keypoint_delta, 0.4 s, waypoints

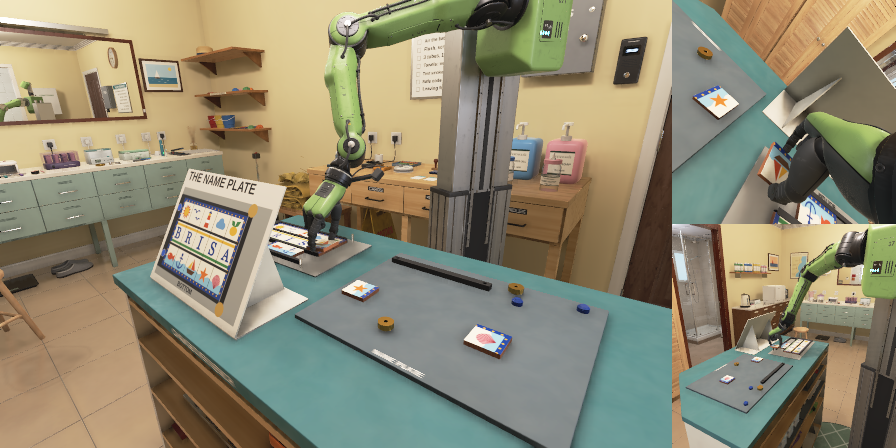R -42 297 765, -11 99 12, -63 3 -78, 33, tips 15 14 124, 15 79 125, 7 45 63, -10 43 56. Base. Camera 367, -1 32 95, 100 3 0

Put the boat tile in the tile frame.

R502499497490501490508500513t501508499i501492499m500500500r500499500 B500500483
